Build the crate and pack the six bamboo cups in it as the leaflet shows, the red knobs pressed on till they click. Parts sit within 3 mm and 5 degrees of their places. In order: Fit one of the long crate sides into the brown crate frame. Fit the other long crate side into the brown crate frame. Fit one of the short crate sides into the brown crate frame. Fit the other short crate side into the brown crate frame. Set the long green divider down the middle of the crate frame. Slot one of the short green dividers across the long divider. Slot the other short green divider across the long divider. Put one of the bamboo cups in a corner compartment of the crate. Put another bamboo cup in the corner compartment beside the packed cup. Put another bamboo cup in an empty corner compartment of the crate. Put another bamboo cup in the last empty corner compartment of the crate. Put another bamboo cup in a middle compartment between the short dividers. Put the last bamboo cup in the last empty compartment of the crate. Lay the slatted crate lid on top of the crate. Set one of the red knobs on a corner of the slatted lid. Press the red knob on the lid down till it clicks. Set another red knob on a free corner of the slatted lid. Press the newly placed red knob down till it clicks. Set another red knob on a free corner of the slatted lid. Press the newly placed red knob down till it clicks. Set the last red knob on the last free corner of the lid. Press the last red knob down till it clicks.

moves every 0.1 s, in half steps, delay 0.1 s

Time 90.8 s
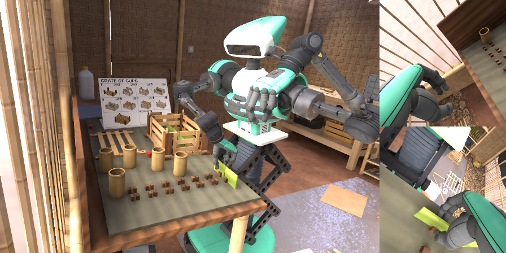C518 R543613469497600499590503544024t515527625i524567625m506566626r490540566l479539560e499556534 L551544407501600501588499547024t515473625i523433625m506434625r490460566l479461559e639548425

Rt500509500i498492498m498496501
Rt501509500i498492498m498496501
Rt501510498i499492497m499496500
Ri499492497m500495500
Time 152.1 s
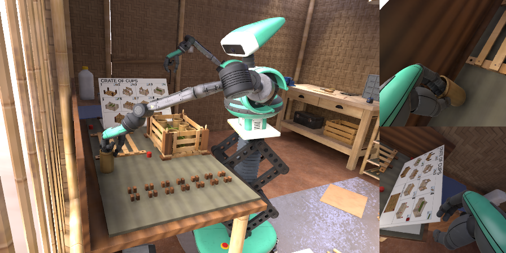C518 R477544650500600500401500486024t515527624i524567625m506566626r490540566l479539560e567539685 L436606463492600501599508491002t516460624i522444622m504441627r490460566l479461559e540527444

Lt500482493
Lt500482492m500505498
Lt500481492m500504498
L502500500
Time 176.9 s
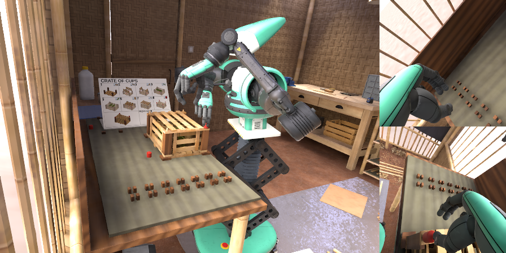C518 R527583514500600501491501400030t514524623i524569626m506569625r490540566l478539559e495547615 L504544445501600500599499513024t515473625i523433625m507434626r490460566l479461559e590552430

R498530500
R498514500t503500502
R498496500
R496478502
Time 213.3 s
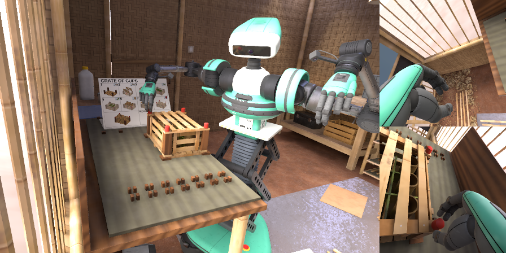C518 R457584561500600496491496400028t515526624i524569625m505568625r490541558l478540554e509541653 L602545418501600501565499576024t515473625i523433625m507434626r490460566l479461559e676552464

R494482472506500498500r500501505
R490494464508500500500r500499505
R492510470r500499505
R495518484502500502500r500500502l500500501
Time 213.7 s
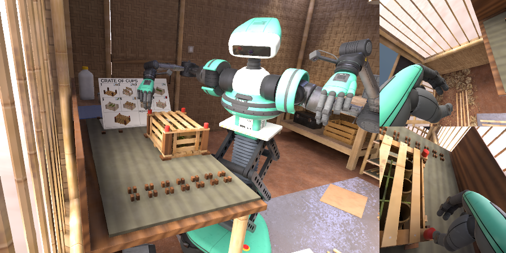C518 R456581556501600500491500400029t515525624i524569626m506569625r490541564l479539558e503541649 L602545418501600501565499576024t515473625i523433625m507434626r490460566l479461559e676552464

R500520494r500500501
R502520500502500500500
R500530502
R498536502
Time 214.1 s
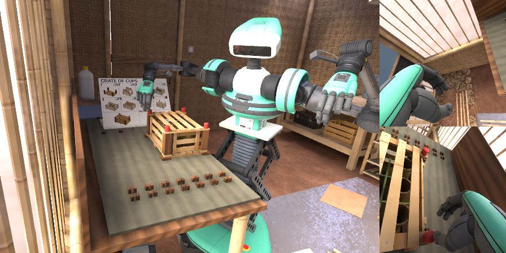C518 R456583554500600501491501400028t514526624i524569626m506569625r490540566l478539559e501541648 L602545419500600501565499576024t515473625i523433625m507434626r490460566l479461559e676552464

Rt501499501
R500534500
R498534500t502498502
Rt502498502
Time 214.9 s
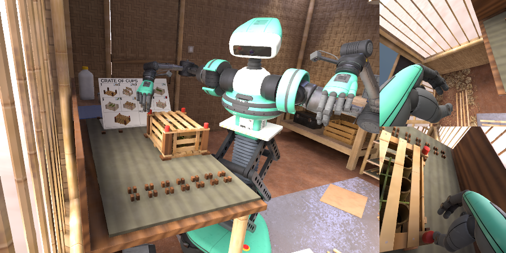C518 R456583554500600502491502400038t514523624i524575626m506575625r490540566l478539559e500540648 L602545418501600501565499576024t515473625i523433625m507434626r490460566l479461559e676552464

R498454502496502500500t501485500
R498420502496510500500t499500499
R494392500498520500500t498506499e481504487
R486386501500530500500
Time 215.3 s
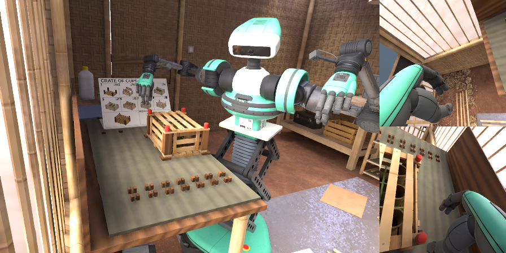C518 R455570555500600500487500401064t516505625i524584626m507584625r490540566l478539559e500540648 L602544419501600501565499576024t515473625i523433625m507434626r490460566l479461559e676552464

R480400501500536500500
R482428501500532500500
R488456501500522500500
R494482500500512500500
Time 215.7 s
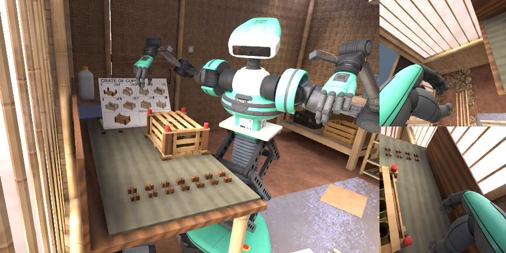C518 R451551555500600500464500407060t515509624i524584626m507584625r490540566l478539559e495540644 L602545418501600501565499576024t515473625i523433625m507434626r490460566l479461559e676552464

hold
R500504500
hold
B499500500
B491500500
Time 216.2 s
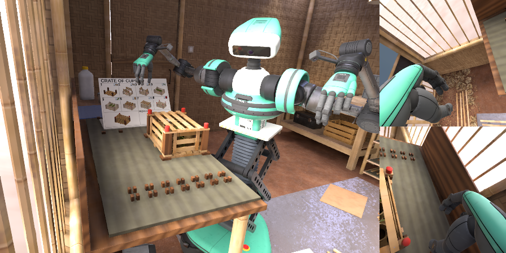C518 R451549555500600500461500408060t515509624i524584626m507584625r490540566l478539559e494540644 L602545418501600501565499576024t515473625i523433625m507434626r490460566l479461559e676552464

B476500500
B460500500
B450500499
B448500499
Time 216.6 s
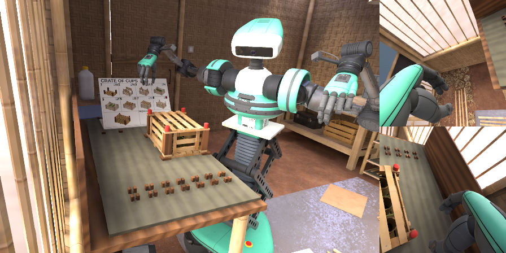C518 R457550562501600501461501408060t515509624i524584626m507584625r490540566l478539559e500540650 L608545426501600501565498576024t515473625i523433625m507434626r490460566l479461559e681552470

B455500500
B470500500
B487500500
hold
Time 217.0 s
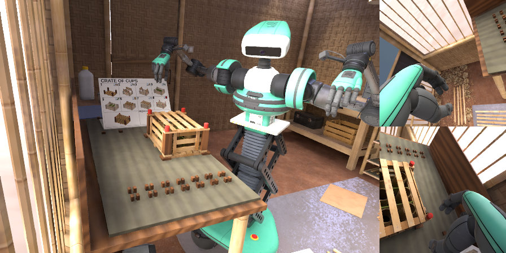C518 R470549578500600499461499408060t515509624i524584626m507584625r490540566l478539559e512540665 L621544441500600500566500575024t515473625i523433625m507434626r490460566l479461559e693552485

hold
hold
hold
hold
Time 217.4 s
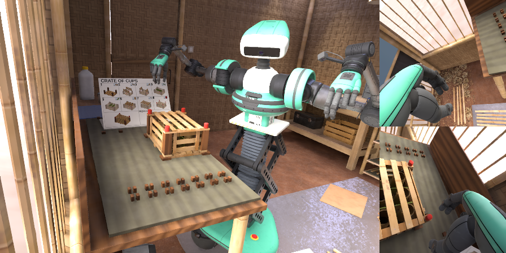C518 R468550575500600500461500408060t515509624i524584626m507584625r490540566l478539559e512540665 L619545439501600501566499575024t515473625i523433625m507434626r490460566l479461559e693552485

hold
hold
hold
hold
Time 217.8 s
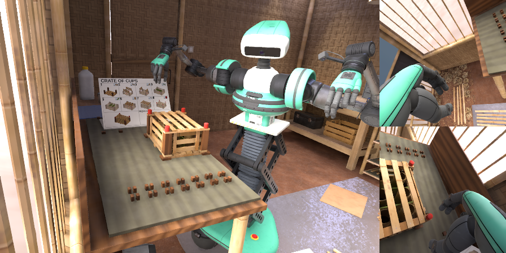C518 R469549576500600500461500408060t515509624i524584626m507584625r490540566l478539559e512540665 L620545440501600501566499575024t515473625i523433625m507434626r490460566l479461559e694552485

hold
Ri497506499m497494500
Ri497509499m497496501
Ri498509499m498491498
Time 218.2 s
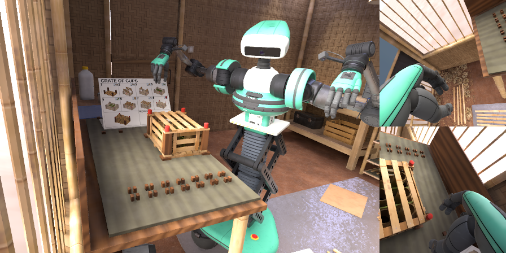C518 R469549576500600500461500408061t515509624i522587625m505582625r490540566l478539559e512540665 L620545440501600501566499575024t515473625i523433625m507434626r490460566l479461559e694552485

Ri500509499m500492498
Ri501509499m501492498
Ri501509498m501492497
Ri501509498m500492497
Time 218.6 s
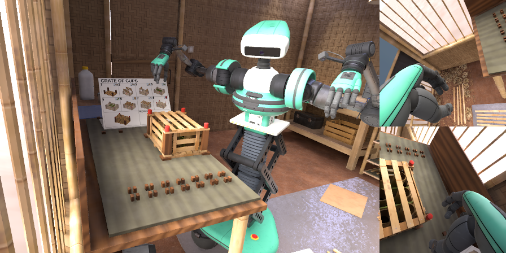C518 R469549576500600500461500408062t515509624i522599624m504572624r490540566l478539559e512540665 L620545440501600501566499575024t515473625i523433625m507434626r490460566l479461559e694552485

Ri500509497m500492497
Ri500509497m500492497
Ri500507497m500493496
Rm500493496
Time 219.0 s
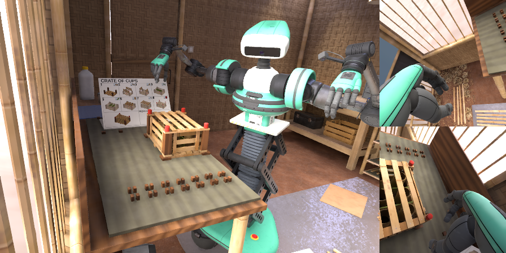C518 R469549576500600500461500408062t515509624i522610621m505562619r490540566l478539559e512540665 L620545440501600501566499575024t515473625i523433625m507434626r490460566l479461559e694552485

Ri500502499m500493496
R500504500502498500500i500501500m500493496
R504512498508490500500m500493495
R508524494514482497500m500494495
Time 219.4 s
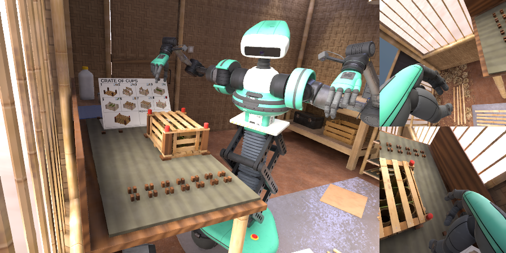C518 R469550576500600501462501407059t515509624i522613619m504553614r490540566l478539559e512540665 L620545440501600501566499575024t515473625i523433625m507434626r490460566l479461559e694552485

R511532489522472497500i500501500m500494495
R515538487526468499500i500502500m501494495
R515540487526466501500m501494495
R515540487526464501500i500503499m502495495
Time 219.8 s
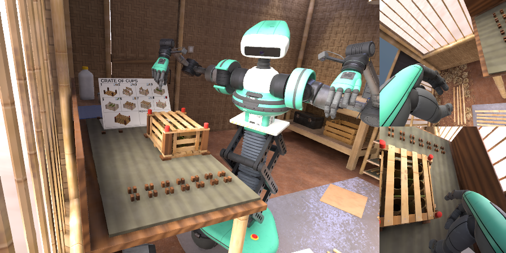C518 R471556575500599517482517403056t515509624i522615619m505545608r490540566l478539559e507539660 L620545440501600501566499575024t515473625i523433625m507434626r490460566l479461559e694552485

R517540489528464502500i500504498m501495494
R517540489526466505500i500504498m501495494
R517540489526466507500m501495494
R519540487527466509500i500502499m500496494
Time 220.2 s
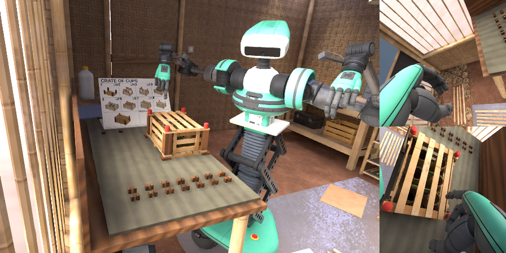C518 R474564573491593535506535407055t515509624i522619618m506539600r490540566l478539559e500539654 L620545440501600501566499575024t515473625i523433625m507434626r490460566l479461559e694552485

R519540489525466511500m500496494
R519540489523466511500i501502499m500496494
R516534493521470509500m499496494
R512526493516478507500m499497494
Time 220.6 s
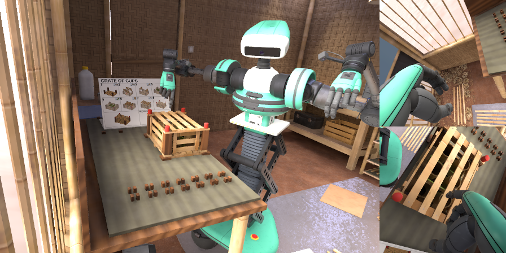C518 R478572571474585546524552418054t515509624i523621617m507534593r490540566l478539559e495541647 L620545440501600501566499575024t515473625i523433625m507434626r490460566l479461559e694552485

R506516498508488506500i500501499m499497494
Rm500497493
Ri500501500m500497494
Ri500499501m500498494
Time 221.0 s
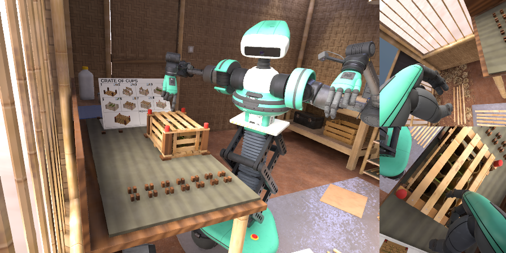C518 R479574571468581549529558423052t515509624i523622616m506530585r490540566l478539559e494541645 L620545440501600501566499575024t515473625i523433625m507434626r490460566l479461559e694552485

R500502498i500499501m500499495
R503508490506500502500i499500500
R505514482510502505500i500501499m500501497
R505524482510502505500
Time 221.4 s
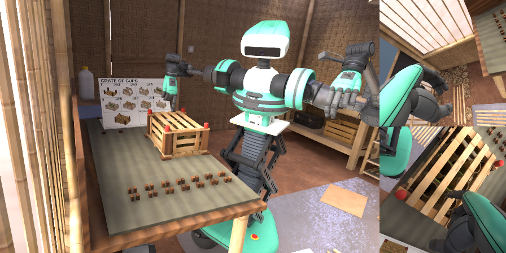C518 R479575570467580551528560425052t515509624i523622616m506529579r490540566l478539559e493542643 L620545440501600501566499576024t515473625i523433625m507434626r490460566l479461559e694552485

R503528486508502504500m500501498
R502532494504500502500i500500501m500501498
R500532498i500499501m500501498
R498532500500500502500i500500501m500501498
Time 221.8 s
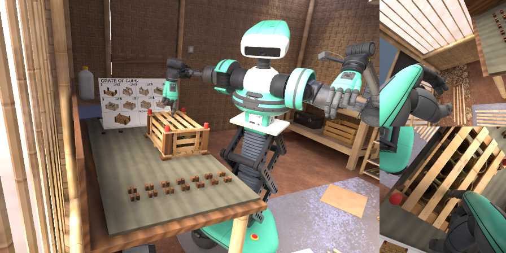C518 R479580567466576555526564428053t515509624i523623616m506530576r490540566l478539559e490543639 L620545439501600501566499575024t515473625i523433625m507434626r490460566l479461559e694552485

R498530498498500502500i500501499m500501498
R498528498498500504500i500501499m500501498
R498524498496500506500m500501498
R498522498496500508500m500501498
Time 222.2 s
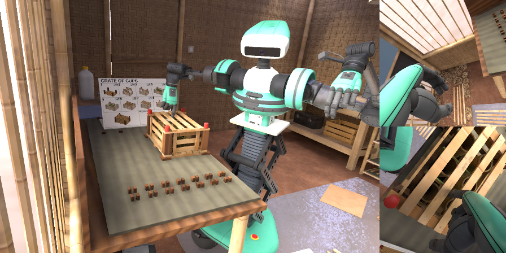C518 R479586567464576554525564427053t515509624i523623616m506531574r490540566l478539559e491544639 L620545440501600501566499575024t515473625i523433625m507434626r490460566l479461559e694552485

R500520498496500508500m500501498
R500518500496500508500m500502498
R500516500496500508500
R500512500m500502498
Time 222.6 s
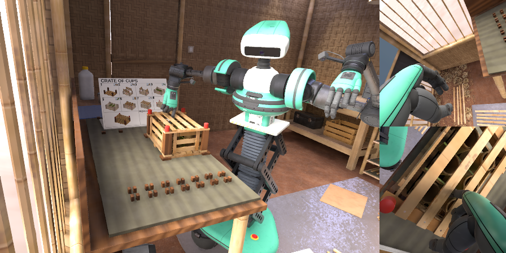C518 R479589567460575552521563425054t515509624i523622616m506533571r490540566l478539559e492545641 L620545440501600501566499575024t515473625i523433625m507434626r490460566l479461559e694552485

Ri500499501
Rm500502498
Ri500501500m500502498
R500502500498498500500
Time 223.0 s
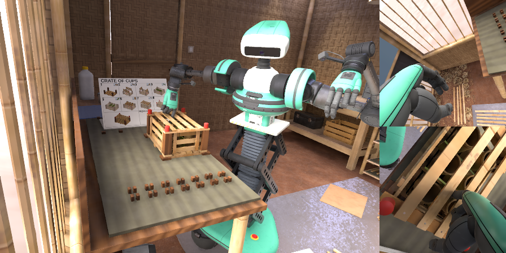C518 R478590567459575552520563425055t515509624i523622616m506535569r490540566l478539559e492545641 L620545440501600501566499575024t515473625i523433625m507434626r490460566l479461559e694552485

R500502500498500504500m500502498
R502504502496500506500
R502504502496500508500i500502499m500502498
R500504502496500508500m500502498
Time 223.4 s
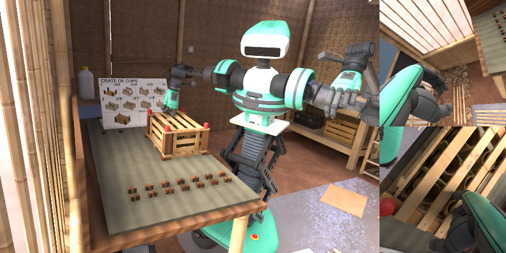C518 R479590567456574551518562424056t515509624i523622616m506538566r490540566l478539559e492544642 L620545440501600501566499575024t515473625i523433625m507434626r490460566l479461559e694552485

R500504502496500508500
R498504502496500506500i500499500m500502498
R498504502496500506500m500501499
hold
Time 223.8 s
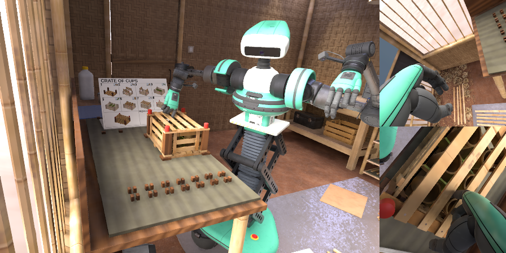C518 R478591567453573549515561422058t515509624i523623616m506540564r490540566l478539559e493544644 L620545440501600501566499575024t515473625i523433625m507434626r490460566l479461559e694552485

Ri500499501
Ri500498501
Ri500499501
R500502500502500496500i500501499
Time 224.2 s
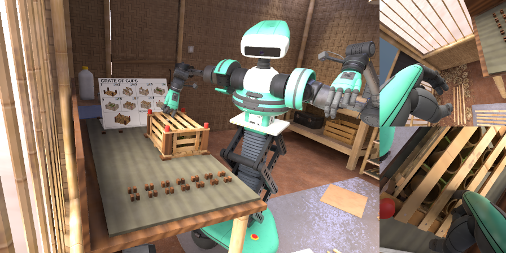C518 R478591567452573548514561422057t515509624i523621617m506540564r490540566l478539559e494544645 L620545440501600501566499575024t515473625i523433625m507434626r490460566l479461559e694552485

R500500500504500494500i500501500
R502500498504500494500i500501499
hold
R500502500
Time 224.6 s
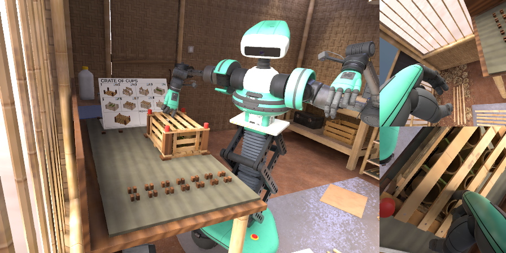C518 R478591567454574550516562423057t515509624i523622617m506540564r490540566l478539559e493544644 L620545440501600501566499575024t515473625i523433625m507434626r490460566l479461559e694552485

Ri500504498
Ri500504498
R500502500
R500500498502500494500
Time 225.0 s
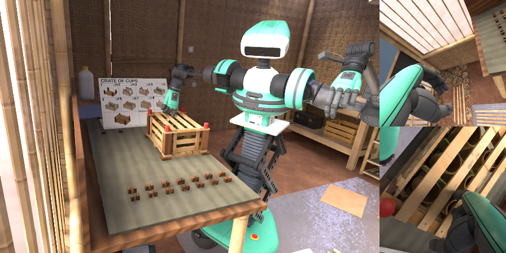C518 R478590567454574550516562423058t515509624i523623616m506540564r490540566l478539559e493544643 L620545440501600501566499575024t515473625i523433625m507434626r490460566l479461559e694552485

R500498498503500490500
R500494498505500488500
R502488498507500488500i500502499
R502482500507500488500
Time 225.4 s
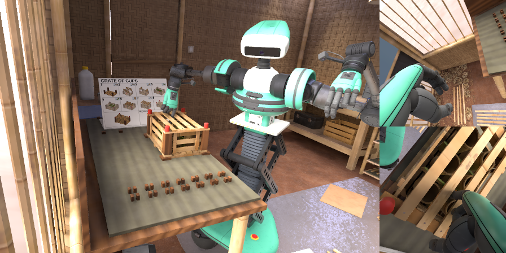C518 R479589566460575552521563425057t515509624i523622616m506540564r490540566l478539559e492545642 L620545440501600501566499575024t515473625i523433625m507434626r490460566l479461559e694552485

R502476500505500490500i500501499
R502472500504500492500
R504470502502500494500i500499500
R504466502
